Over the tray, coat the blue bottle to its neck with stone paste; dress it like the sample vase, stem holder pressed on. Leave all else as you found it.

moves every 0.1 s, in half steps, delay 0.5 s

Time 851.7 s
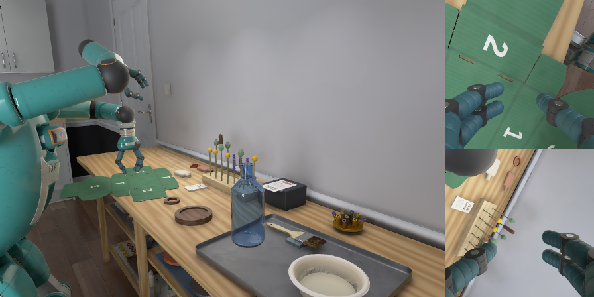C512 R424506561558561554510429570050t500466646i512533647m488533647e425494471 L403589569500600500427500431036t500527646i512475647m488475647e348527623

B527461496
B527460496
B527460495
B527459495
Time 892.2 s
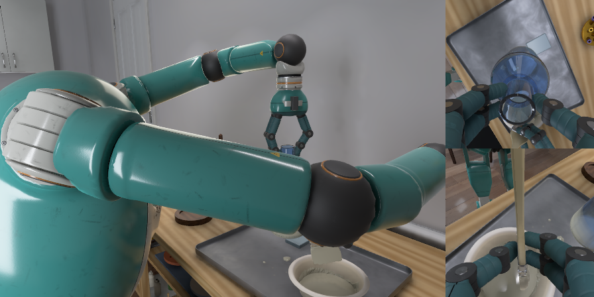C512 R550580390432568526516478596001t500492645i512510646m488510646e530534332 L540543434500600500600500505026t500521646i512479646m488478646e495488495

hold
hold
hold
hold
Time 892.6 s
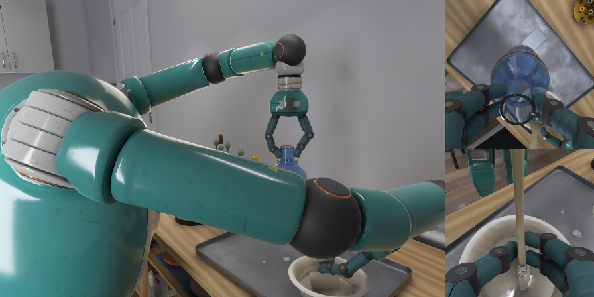C512 R550593389429566526515479597001t500492645i512510646m488510646e529541336 L540543434500600500599500485026t500522646i512479646m488478646e496489495

hold
hold
R500474500
R500446502
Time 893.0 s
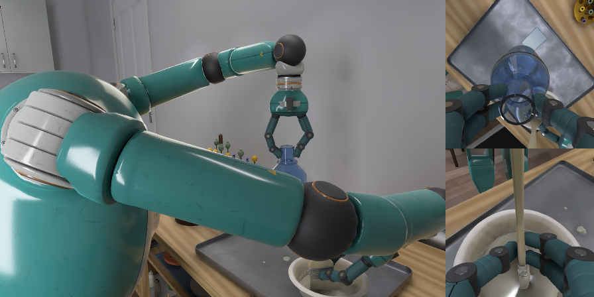C512 R550596389429566525515479597001t500492645i512510646m488510646e528542338 L540543434500600500599500486026t500522646i512479646m488478646e496489495

R499420504501500496500e509460469
R494414509502498490500e511444460
R482436523504492472500e506448450
R471468536507486454500
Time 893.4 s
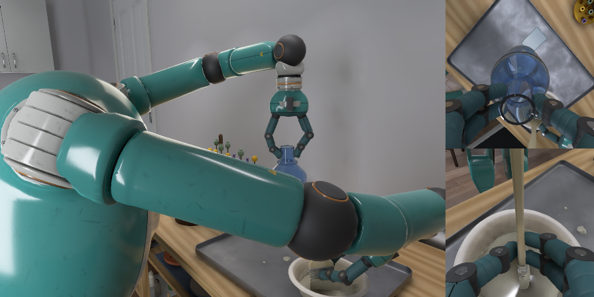C512 R550596389429566525515479597001t500492645i512510646m488510646e528542338 L540543434500600500599500486026t500522646i512479646m488478646e496489495

R466488541509482445500
R466496541509482445500
R466498541509484445500
R466498541509484445500
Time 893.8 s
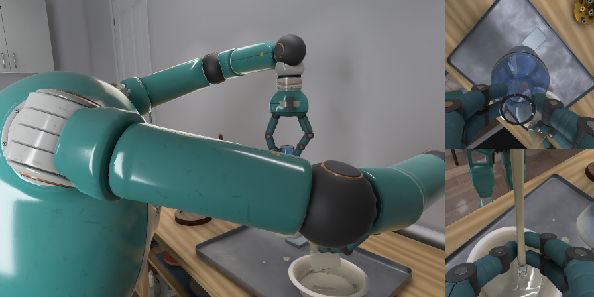C512 R550580391433570525513477597001t500492645i512510646m488510646e530535331 L540543434500600500599500486026t500522646i512479646m488478646e496490495

R466498541509482445500
R466502539509482445500
R469514538509484445500
R471528536509484445500
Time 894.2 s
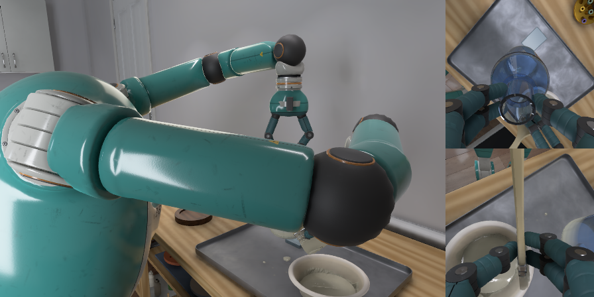C512 R543578399463590523490471595001t500492645i512510646m488510646e529529322 L540543434500600500599500486026t500522646i512479646m488478646e496490495

R474550531509482445500
R480566526508484447500
R480562526507488454500
R479548530505490462500
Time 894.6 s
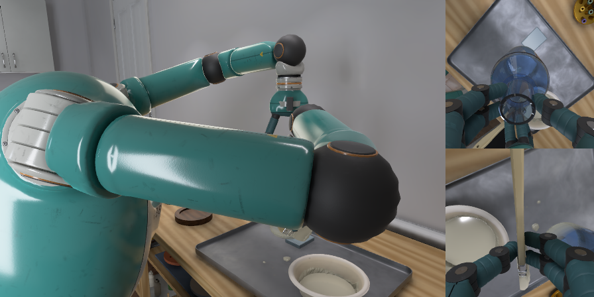C512 R537578408499596527466475591001t500492645i512510646m488510646e529527319 L540543434500600500599500486026t500522646i512479646m488478646e496490495

R476524533502494476500 Lm500524491
R476508533501500488500 L500498500500494500500
R481500528499512494500 L500496500500462500500
R485500521499522498500 L500498500500424500500
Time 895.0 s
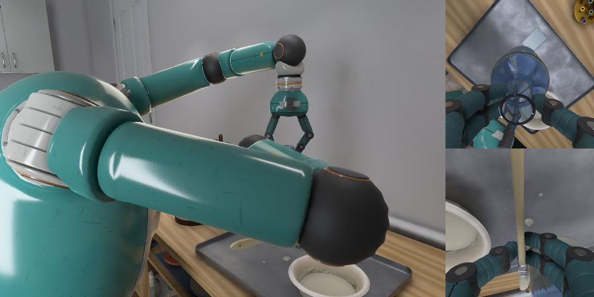C512 R532589415532588534447487584001t500492645i512510646m488510646e528534321 L540543434500600500599500486026t500522646i512479646m488478646e496490495

R486498517500526500500 L498496500500406500500
R488498516500528500500 L498496500498404500500e492480500
R488500516500528500500 L500496500498404500500
R490500518500526500500 L500496500500404500500
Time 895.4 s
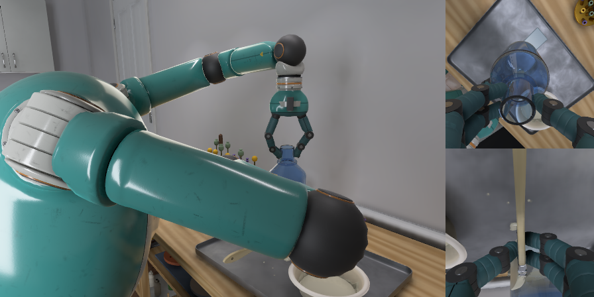C512 R527594422545582536444494583001t500492645i512510646m488510646e528542330 L540543434500600500600500491026t500522646i512479646m488478646e496489495

R490500518500526500500 L500500500500404500500
R491498521500526500500 L500498498500404500500
R491498521500528500500 L499496498498404500500
R493500521500528500500e494494554 L499496498498404500500
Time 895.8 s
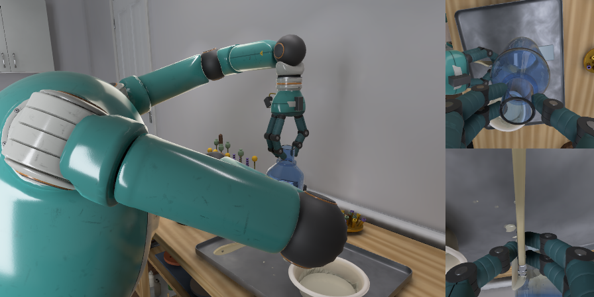C512 R525593425551582526462494592001t500492645i512510646m488510646e527547342 L540543434500600500583500555026t500521646i512479646m488478647e495487494

R493500521500526500500e499480555 L500496498498404501500
R495498519500524498500e499476549 L500496500498410501500
R497500512500514500500e499486531 L498498500498444500500
R501498504500504500500 L498494500498478500500
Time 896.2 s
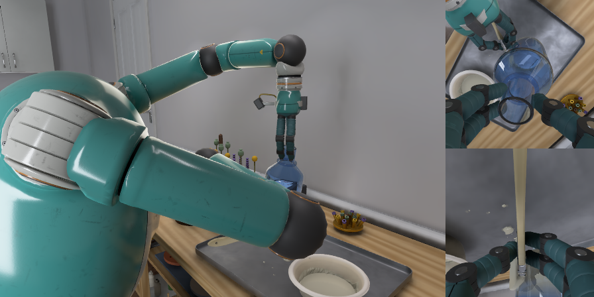C512 R523594429555582516481494598001t500492645i512510646m488510646e525551353 L540543434500600501527499596026t500521645i512479646m488478647e494483494

hold
R500498500
hold
L500498500
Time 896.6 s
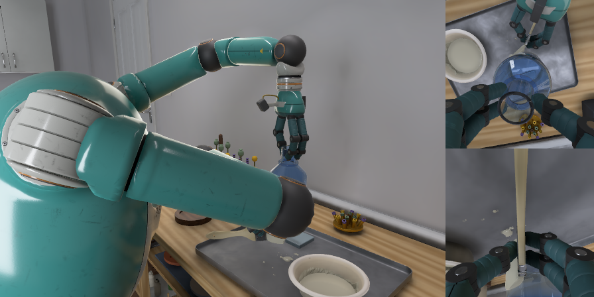C512 R522594433558581505500494600001t500492645i512510646m488510646e524549364 L540543434500600500462500593026t500521645i512478646m488478647e493480493

hold
hold
hold
hold
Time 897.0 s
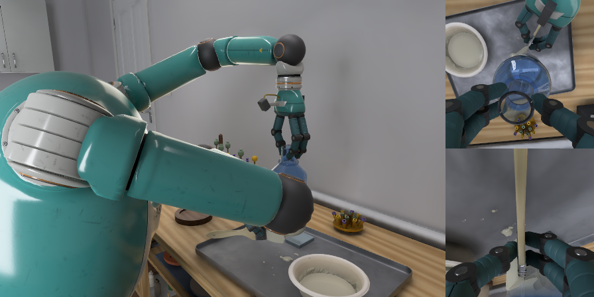C512 R522594433558582505500494600001t500492645i512511646m488510646e524548365 L540543434500600500459500591026t500521645i512478646m488478647e493480493

hold
hold
hold
hold
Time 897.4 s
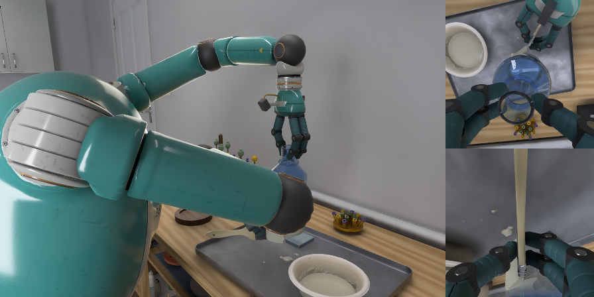C512 R522594433558582505500494600001t500492645i512510646m488510646e524548365 L540543434500600500459500591026t500521645i512478646m488478647e493480493

hold
R502498474503500505500e515480473
R503492445506500512500e531454439
R502474422510498529500e541426403
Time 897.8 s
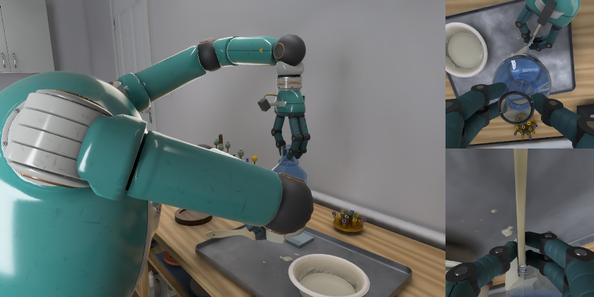C512 R522594433558582505500494600001t500492645i512510646m488510646e524548365 L540543434500600500459500591026t500521645i512478646m488478647e493480493

R501458416512498546500e534424372 L499498498500508500500
R512452423512498556500e514444360 L498498500500544500500
R529454439511496560500 L500496500500584500500
R554464461512494562500 L501498502500604500500
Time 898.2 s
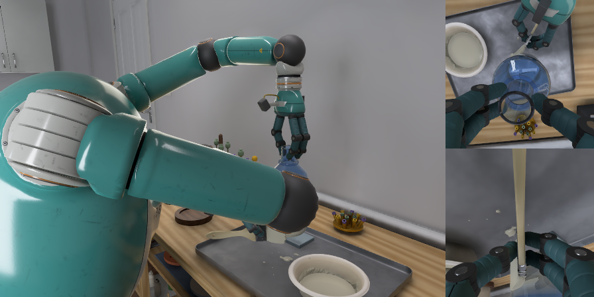C512 R522593430556583506501493600001t500492645i512510646m488510646e525547363 L540543434500600500459500591026t500521645i512478646m488478647e493480493

R577474479512494562500 L500496500500606500500e506512499
R587480487513496560500 L500496500500606500500
R584482485513496558500 L500496500500604500500
R571486469511494560500 L500498502500604500500
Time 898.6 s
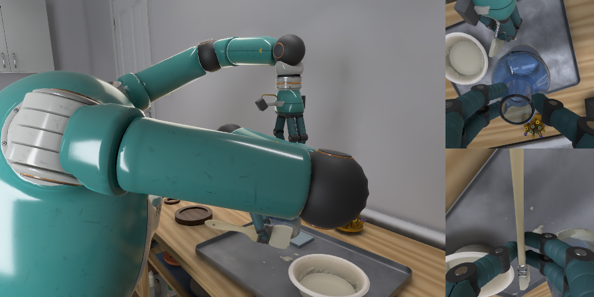C512 R523585413525596514503485599001t500492645i512510646m488510646e531533339 L540543434500600500480500598026t500521645i512479646m488478647e493480493

R557492450509494560500 L500498500500606498500
R541496429507494559500 L500498500500608500500
R527504420506494555500 L500496500500608500500
R517524436503494540500e503510523 L500496500500606500500e501508502
